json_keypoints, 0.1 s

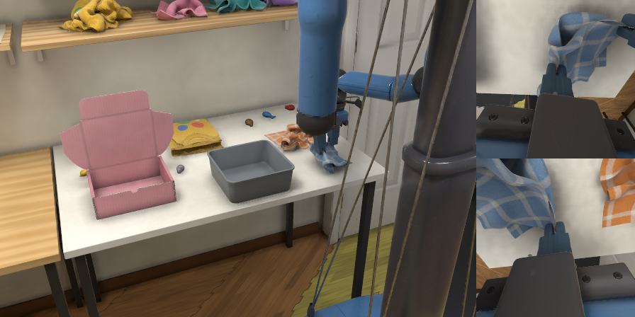R 439 -71 834, 0 0 -100, 100 2 0, 3. L 367 20 853, 0 -14 -99, 0 -99 14, 2. Base. Camera -831 763 1584, 82 -31 -48, -37 -93 -3
{"right": {"points": [439.5, -71.2, 953.9, 427.4, -71.6, 833.9, 450.7, -71.0, 833.8]}, "left": {"points": [366.8, 37.2, 971.5, 367.0, 9.2, 854.3, 367.1, 31.2, 851.2]}, "base": [0.0, 0.0, 0.000]}

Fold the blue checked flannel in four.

{"right": {"points": [439.9, -83.6, 944.5, 427.3, -83.9, 824.5, 453.2, -83.5, 824.6]}, "left": {"points": [368.4, 26.2, 960.1, 368.7, -0.9, 842.7, 368.7, 18.9, 839.9]}, "base": [0.1, -0.2, 0.000]}
